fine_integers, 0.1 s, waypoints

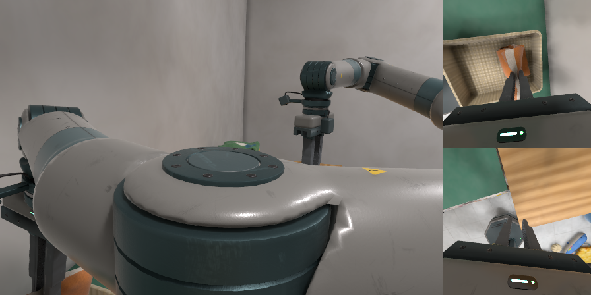R 434 -302 972, 0 0 -100, -41 -91 0, 28. L 797 220 912, 20 -1 -98, 98 -8 20, 12. Base. Camera 423 562 1254, 27 -93 -24, -96 -29 1
43367,-30167,97163,30696,-6659,-59,2816,79701,22012,91188,22022,20194,2065,1171,0,0,0

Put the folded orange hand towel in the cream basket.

43371,-30176,97155,30732,-6651,-42,2817,75582,21824,87188,22319,20262,1691,733,-6,49,-2
